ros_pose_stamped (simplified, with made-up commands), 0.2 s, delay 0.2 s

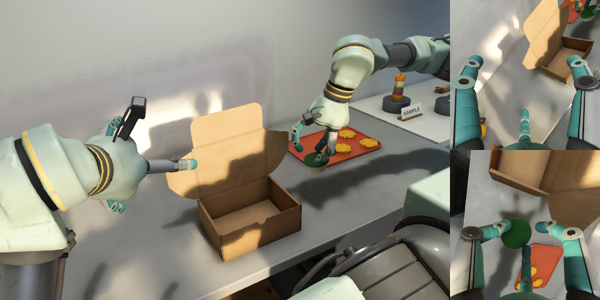R 461 -22 150, 22 23 -95, 96 -23 16, 51, tips 0 -35 146, 24 14 144, -30 21 146. L 389 383 295, 74 -45 -50, -53 -85 -2, 142, tips 0 82 147, 71 -41 147, -71 -41 147. Base. Camera -84 423 554, 81 -32 -48, -42 -90 -10
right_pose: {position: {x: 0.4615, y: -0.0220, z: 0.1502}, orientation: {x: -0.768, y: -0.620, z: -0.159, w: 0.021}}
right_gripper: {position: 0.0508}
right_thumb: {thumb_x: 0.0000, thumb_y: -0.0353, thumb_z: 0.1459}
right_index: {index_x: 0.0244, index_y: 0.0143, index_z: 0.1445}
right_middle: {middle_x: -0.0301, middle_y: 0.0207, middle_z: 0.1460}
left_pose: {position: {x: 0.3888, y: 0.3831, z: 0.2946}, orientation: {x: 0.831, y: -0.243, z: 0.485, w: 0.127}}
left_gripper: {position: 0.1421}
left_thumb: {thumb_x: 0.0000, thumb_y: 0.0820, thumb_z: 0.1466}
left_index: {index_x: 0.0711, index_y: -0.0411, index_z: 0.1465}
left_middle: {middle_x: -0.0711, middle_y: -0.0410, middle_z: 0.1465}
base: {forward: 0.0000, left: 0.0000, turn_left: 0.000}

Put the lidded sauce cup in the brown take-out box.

right_pose: {position: {x: 0.4545, y: 0.0662, z: 0.1529}, orientation: {x: -0.647, y: -0.741, z: -0.168, w: 0.066}}
right_gripper: {position: 0.0353}
right_thumb: {thumb_x: 0.0000, thumb_y: -0.0309, thumb_z: 0.1449}
right_index: {index_x: 0.0250, index_y: 0.0141, index_z: 0.1444}
right_middle: {middle_x: -0.0257, middle_y: 0.0149, middle_z: 0.1448}
left_pose: {position: {x: 0.3885, y: 0.3829, z: 0.2947}, orientation: {x: 0.831, y: -0.243, z: 0.484, w: 0.127}}
base: {forward: 0.0000, left: 0.0001, turn_left: 0.000}
